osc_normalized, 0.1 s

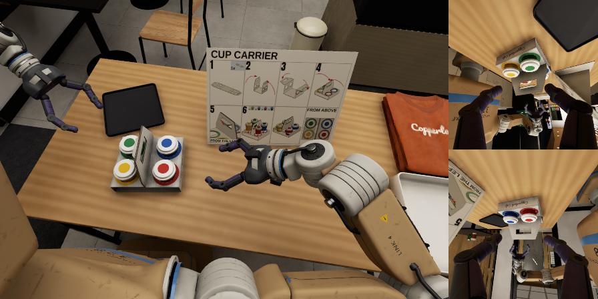R 311 -263 172, 27 76 -59, -94 34 0, 73, tips 0 -45 146, 0 44 146. L 447 93 172, -35 -63 -69, 87 -49 0, 74, tips 0 46 146, 0 -45 147. Base. Camera 66 -264 678, 49 -3 -87, 0 -100 3

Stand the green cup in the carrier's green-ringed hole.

done
